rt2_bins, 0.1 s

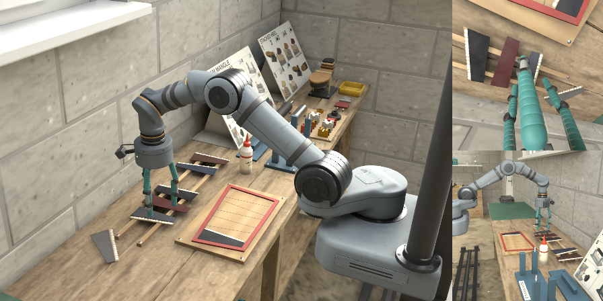R 625 68 56, -1 -5 -100, -90 44 -1, 75. Base. Camera -41 1135 855, 36 -82 -45, -91 -41 3

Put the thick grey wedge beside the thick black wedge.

0 129 128 124 128 128 124 106 128 128 128
